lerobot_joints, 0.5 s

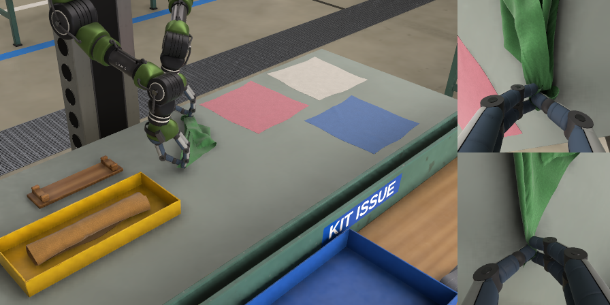R joints -11 2 74 -7 -87 -33, 473 -125 828, 31 32 -90, 64 63 44, 0, tips 0 -6 144, 12 3 145, -12 2 146. L joints -45 -20 94 14 -75 86, 269 83 828, 32 31 -90, -64 -63 -44, 0, tips 0 5 144, 12 -3 146, -12 -3 145. Torso joints 811. Base. Camera 1497 -982 1724, -59 60 -54, 71 71 2
{"right_j1.pos": -10.7, "right_j2.pos": 2.0, "right_j3.pos": 73.9, "right_j4.pos": -7.3, "right_j5.pos": -87.4, "right_j6.pos": -32.9, "right_grip.pos": 0, "right_thumb_x.pos": 0.0, "right_thumb_y.pos": -6.1, "right_thumb_z.pos": 144.4, "right_index_x.pos": 11.5, "right_index_y.pos": 2.6, "right_index_z.pos": 145.4, "right_middle_x.pos": -11.5, "right_middle_y.pos": 2.2, "right_middle_z.pos": 146.1, "left_j1.pos": -45.2, "left_j2.pos": -19.5, "left_j3.pos": 94.2, "left_j4.pos": 14.1, "left_j5.pos": -75.1, "left_j6.pos": 86.2, "left_grip.pos": 0, "left_thumb_x.pos": 0.0, "left_thumb_y.pos": 5.2, "left_thumb_z.pos": 144.4, "left_index_x.pos": 11.5, "left_index_y.pos": -2.9, "left_index_z.pos": 146.1, "left_middle_x.pos": -11.5, "left_middle_y.pos": -2.7, "left_middle_z.pos": 145.4, "t1.pos": 810.6, "forward.pos": 0.0, "left.pos": 0.0, "turn_left.pos": 0.0}

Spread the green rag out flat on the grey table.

{"right_j1.pos": -10.8, "right_j2.pos": 2.1, "right_j3.pos": 73.8, "right_j4.pos": -7.5, "right_j5.pos": -87.7, "right_j6.pos": -32.8, "right_grip.pos": 0, "right_thumb_x.pos": 0.0, "right_thumb_y.pos": 24.5, "right_thumb_z.pos": 123.8, "right_index_x.pos": 11.5, "right_index_y.pos": -20.4, "right_index_z.pos": 131.9, "right_middle_x.pos": -11.5, "right_middle_y.pos": -22.2, "right_middle_z.pos": 131.1, "left_j1.pos": -45.1, "left_j2.pos": -19.6, "left_j3.pos": 94.2, "left_j4.pos": 14.2, "left_j5.pos": -75.2, "left_j6.pos": 86.1, "left_grip.pos": 22, "left_thumb_x.pos": 0.0, "left_thumb_y.pos": 26.0, "left_thumb_z.pos": 144.9, "left_index_x.pos": 11.5, "left_index_y.pos": -24.5, "left_index_z.pos": 146.7, "left_middle_x.pos": -11.5, "left_middle_y.pos": -23.5, "left_middle_z.pos": 146.2, "t1.pos": 810.6, "forward.pos": 0.1, "left.pos": 0.0, "turn_left.pos": 0.0}
